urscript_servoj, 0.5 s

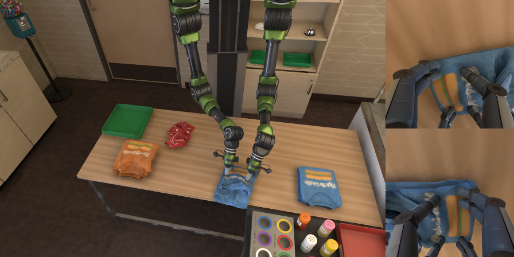R joints -28 15 79 -29 -65 -130, 570 -19 25, 0 0 -100, -96 27 0, 29, tips 0 -25 146, 12 22 147, -12 22 147. L joints -10 15 79 21 -58 147, 610 98 26, 1 0 -100, 80 -60 1, 31, tips 0 26 146, 12 -23 146, -12 -22 146. Torso joints 678. Base. Camera 1344 -116 1190, -68 -6 -73, -3 100 -6
servoj([-0.4841, 0.2533, 1.3759, -0.5104, -1.1341, -2.2766]) # right
rq_move(196) # right
set_thumb([0.000, -0.025, 0.146]) # right
set_index([0.012, 0.022, 0.147]) # right
set_middle([-0.012, 0.022, 0.147]) # right
servoj([-0.1666, 0.2566, 1.3717, 0.3620, -1.0057, 2.5633]) # left
rq_move(192) # left
set_thumb([0.000, 0.026, 0.146]) # left
set_index([0.012, -0.023, 0.146]) # left
set_middle([-0.012, -0.022, 0.146]) # left
set_torso([0.678])
set_base([0.000, 0.000, 0.0000])

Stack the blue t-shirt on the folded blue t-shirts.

servoj([-0.5315, 0.1770, 1.4693, -0.5180, -1.1670, -2.2709]) # right
rq_move(190) # right
set_thumb([0.000, -0.023, 0.145]) # right
set_index([0.012, 0.026, 0.148]) # right
set_middle([-0.012, 0.025, 0.147]) # right
servoj([-0.1696, 0.1513, 1.5041, 0.3283, -1.0362, 2.6185]) # left
set_thumb([0.000, 0.024, 0.146]) # left
set_index([0.012, -0.024, 0.147]) # left
set_middle([-0.012, -0.025, 0.147]) # left
set_base([0.000, 0.000, 0.0006])
